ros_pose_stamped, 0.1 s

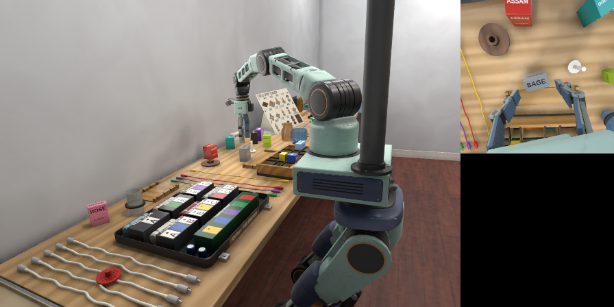R 535 -469 881, 0 -1 -100, 16 -99 1, 88. Base. Camera -123 894 1235, 46 -84 -28, -88 -46 -7
pose: {position: {x: 0.5352, y: -0.4687, z: 0.8807}, orientation: {x: 0.997, y: 0.078, z: 0.000, w: 0.006}}
gripper: {position: 0.0882}
base: {forward: 0.0000, left: 0.0000, turn_left: 0.000}

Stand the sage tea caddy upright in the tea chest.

pose: {position: {x: 0.5374, y: -0.4670, z: 0.8737}, orientation: {x: 0.997, y: 0.082, z: 0.001, w: 0.002}}
